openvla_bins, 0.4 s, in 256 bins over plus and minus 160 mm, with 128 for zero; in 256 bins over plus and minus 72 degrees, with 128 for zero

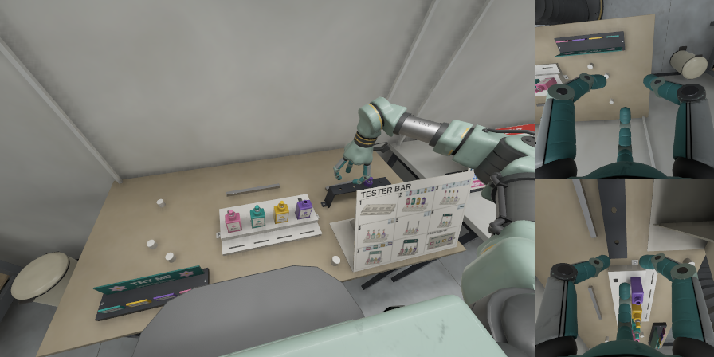R 292 -11 688, -1 67 74, -35 69 -63, 45, tips 0 -31 147, 27 16 146, -26 15 146. L -514 103 306, 0 68 74, -80 44 -41, 58, tips 0 37 147, 32 -18 146, -33 -18 147. Base. Head -12 48. Camera 1520, 0 -67 -74

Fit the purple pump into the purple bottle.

199 111 146 127 103 100 81 128 128 128 128 128 128 128 128 128 128 128 128 128 128 128 104 128 128 128 128 128 128 128 128 128 128 128 128 128 128
